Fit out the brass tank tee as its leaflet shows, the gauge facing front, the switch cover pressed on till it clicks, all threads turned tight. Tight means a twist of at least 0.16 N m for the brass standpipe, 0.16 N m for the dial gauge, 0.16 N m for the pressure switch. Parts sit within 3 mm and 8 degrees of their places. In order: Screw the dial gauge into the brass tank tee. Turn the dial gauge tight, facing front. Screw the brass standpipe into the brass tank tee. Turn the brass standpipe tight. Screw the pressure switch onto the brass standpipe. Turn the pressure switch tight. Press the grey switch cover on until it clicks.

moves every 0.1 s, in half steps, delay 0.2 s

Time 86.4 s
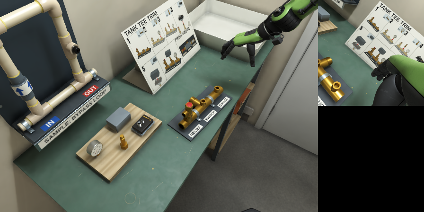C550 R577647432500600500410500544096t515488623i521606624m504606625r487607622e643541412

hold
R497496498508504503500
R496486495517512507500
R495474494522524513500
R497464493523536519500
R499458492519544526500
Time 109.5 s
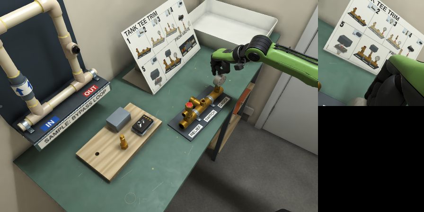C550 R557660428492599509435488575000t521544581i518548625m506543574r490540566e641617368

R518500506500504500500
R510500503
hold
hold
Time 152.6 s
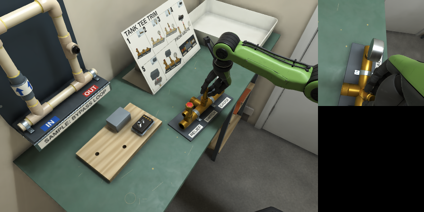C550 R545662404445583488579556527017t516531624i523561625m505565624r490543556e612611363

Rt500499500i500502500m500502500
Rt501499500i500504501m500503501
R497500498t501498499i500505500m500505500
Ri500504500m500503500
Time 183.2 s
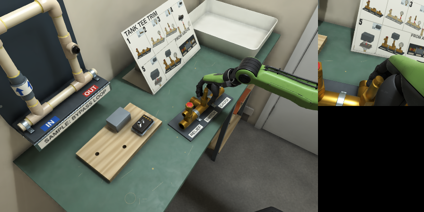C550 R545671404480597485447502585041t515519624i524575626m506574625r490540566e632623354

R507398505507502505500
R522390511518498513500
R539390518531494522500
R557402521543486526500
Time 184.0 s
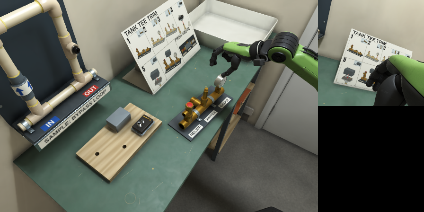C550 R555635410463592512444468576041t515519624i524575626m506575625r490540566e651624358

R542478513536478501500
R526490509522486501500
hold
hold
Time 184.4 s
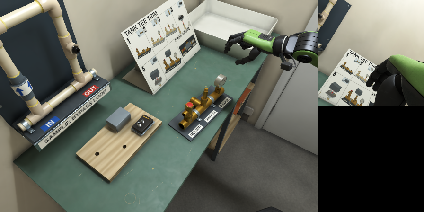C550 R565626414455583532435444552041t515519624i524575626m506575625r490540566e672619366

hold
hold
B500500501
R502500501 B501500507
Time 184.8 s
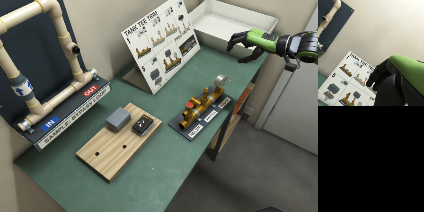C550 R566625414453582534434442549041t515519624i524575626m506575625r490540566e675618367

B502500518
R497500500501500498500 B503500533
R494500498 B505500546
B507500557
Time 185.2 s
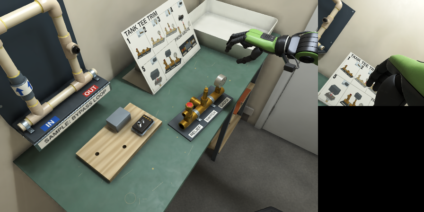C550 R564625413453582533433442547041t515519624i524575626m506575625r490540566e673618368

R497500498 B508500566
B508501574
R500500497 B508501579
R500500497 B508501580
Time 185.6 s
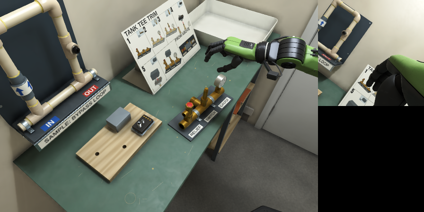C550 R543625399449582526427443536041t515519624i524575626m506575625r490540566e657618371

B509501579
B509501576
B508501571
B507501563
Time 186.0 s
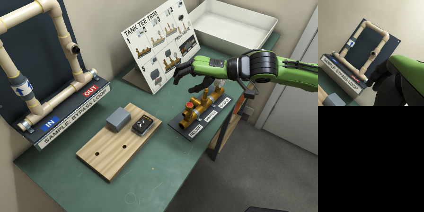C550 R517625374444582513420443519041t515519624i524575626m506575625r490540566e634618372

B506500554
B505500542
R502498501 B503500529
B502500515
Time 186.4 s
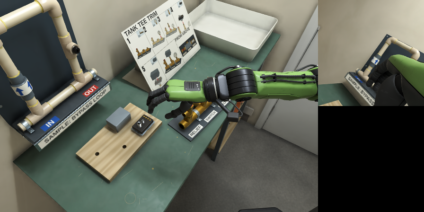C550 R499625349443582503418443504041t515519624i524575626m506575625r490540566e615618369

R502500504
hold
R503500502
hold
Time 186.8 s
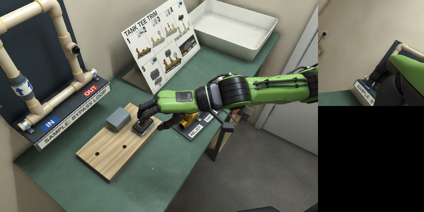C550 R495625341443582500418443499041t515519624i524575626m506575625r490540566e610618368

hold
R498500503t500499500m500501500
R491506523500508493500t500491500i500509500m500509500
R484514547500516486500t500486500i500514500m500514500
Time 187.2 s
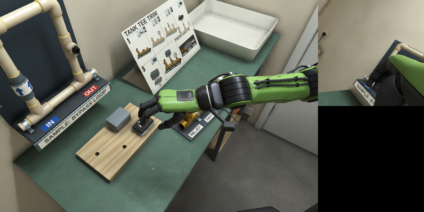C550 R496625342443582500418443499041t515519624i524575626m506575625r490540566e610618369

R474526567498528479500i500512500
R466540582495536472500
R463554589490544469500
R465564590487548466500
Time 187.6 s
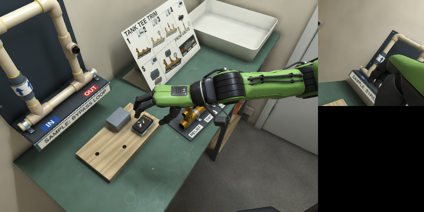C550 R493628350450587505414450509064t515508625i524587626m506587625r490540566e606616371

R469570586486550465500
R470574580486548465500
R474578567484544467500
R479578557484538471500
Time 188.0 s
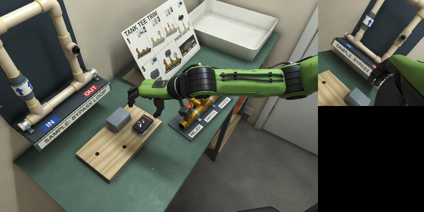C550 R487642368474596509413473541068t515505624i524588626m506588625r490540566e593615368

R487574542488526479500
R495568528492516484500
R500558514496506492500
R503544507500498497500
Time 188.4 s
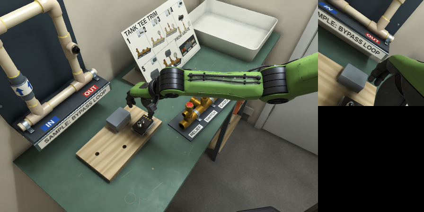C550 R483658379496600502424496564068t515505624i524588626m506588625r490540566e579612362

R502524501
R502508501
hold
R500500500500500500500
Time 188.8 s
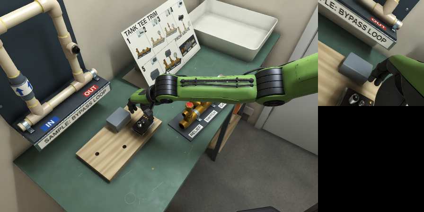C550 R483668381500600500424500565068t515505624i524588626m506588625r490540566e576612360

hold
R500502500t500502500i500498500m500498500
R500518500500496500500t500508500i500497500m500496500r500500499
R500534500500494500500t500502500i500498500m500498500r500500501
R500546500500492500500t500509500i500496500m500495500r500500499
R500548500500492500500t500502500r500500501
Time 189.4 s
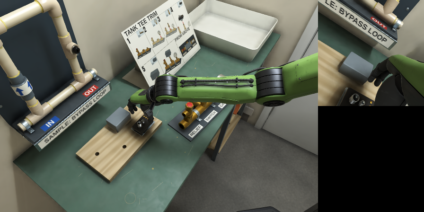C550 R483669381500600500424500565065t515507624i524587626m506587625r490540566e576612360

R500542500500494500500t500504500i500499500m500498500r500500499
R500530500500494500500t501514498i499493499m500493498r500500498
R500516500t500503500i500498500m500498500r500500499
Rt500497500i500499500m500500501r500500501
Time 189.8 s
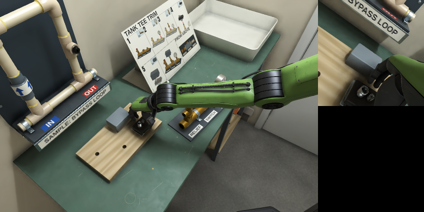C550 R483679381501600500420501561055t515513625i524583626m506583625r490540566e574612358

Rt500493500m500503501
Rt500498500i500496500m500496500
Rt500499500
Rt500501500i500495500m500495500
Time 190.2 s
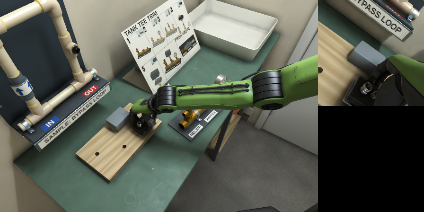C550 R483681381501600500420500559053t515514624i523581625m506581626r490540566e573611357

Rt500502500i500499500m500499500
Rt500510499i500496499m500496499r500500499
Rt500511499r500500497
Rt500511499i500494499m500494499
